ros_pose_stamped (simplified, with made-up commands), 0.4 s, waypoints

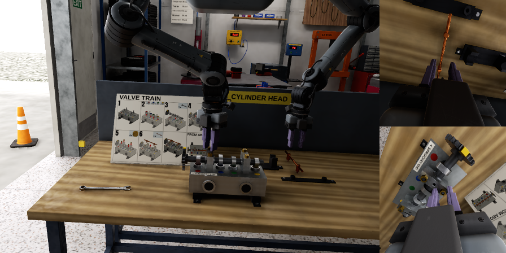R 180 -38 154, 0 0 -100, -62 -79 0, 22. L -32 325 104, 0 0 -100, 4 -100 0, 32. Base. Camera 1116 -78 495, -96 -3 -28, -5 100 4
right_pose: {position: {x: 0.1798, y: -0.0377, z: 0.1536}, orientation: {x: -0.945, y: 0.327, z: -0.001, w: 0.002}}
right_gripper: {position: 0.0221}
left_pose: {position: {x: -0.0315, y: 0.3249, z: 0.1039}, orientation: {x: -1.000, y: -0.019, z: -0.001, w: 0.002}}
left_gripper: {position: 0.0320}
base: {forward: 0.0000, left: 0.0000, turn_left: 0.000}

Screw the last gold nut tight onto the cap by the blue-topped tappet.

right_pose: {position: {x: 0.1799, y: -0.0380, z: 0.1536}, orientation: {x: -0.945, y: 0.328, z: 0.000, w: 0.001}}
right_gripper: {position: 0.0001}
left_pose: {position: {x: -0.0315, y: 0.3247, z: 0.1041}, orientation: {x: -1.000, y: -0.019, z: -0.001, w: 0.002}}
